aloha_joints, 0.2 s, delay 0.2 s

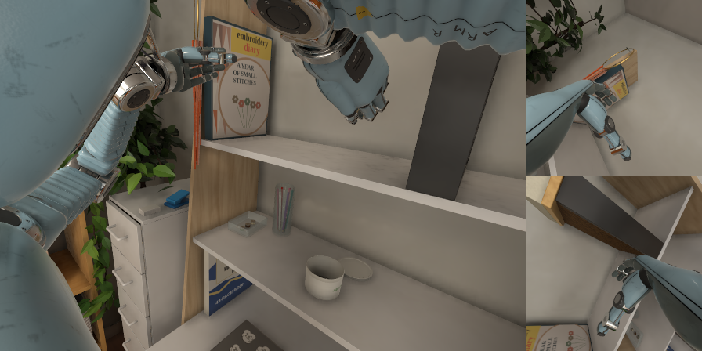R joints 116 64 -56 124 -114 85 7, 461 10 523, 51 86 6, 79 -45 -42, 108, tips 16 23 126, 25 155 127, 7 155 127, -11 156 122, -28 156 103. L joints 56 68 4 137 22 -95 136, 461 277 565, 83 -53 15, -51 -84 -18, 108, tips 16 -23 126, 25 -155 127, 7 -155 127, -11 -156 122, -28 -156 103. Torso joints 588. Camera 68 -189 478, 73 62 -29, 66 -75 6
[0.985, 1.183, 0.077, 2.387, 0.382, -1.653, 2.367, 1.00, 0.016, -0.023, 0.126, 0.025, -0.155, 0.127, 0.007, -0.155, 0.127, -0.011, -0.156, 0.122, -0.028, -0.156, 0.103, 2.027, 1.116, -0.971, 2.163, -1.998, 1.481, 0.116, 1.00, 0.016, 0.023, 0.126, 0.025, 0.155, 0.127, 0.007, 0.155, 0.127, -0.011, 0.156, 0.122, -0.028, 0.156, 0.103, 0.588]

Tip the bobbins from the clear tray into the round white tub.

[0.907, 1.198, 0.151, 2.392, 0.440, -1.595, 2.320, 0.88, 0.016, -0.033, 0.128, 0.025, -0.143, 0.127, 0.007, -0.143, 0.127, -0.011, -0.144, 0.122, -0.028, -0.147, 0.106, 2.028, 1.112, -0.972, 2.161, -1.999, 1.482, 0.117, 1.00, 0.016, 0.023, 0.126, 0.025, 0.155, 0.127, 0.007, 0.155, 0.127, -0.011, 0.156, 0.122, -0.028, 0.156, 0.103, 0.588]
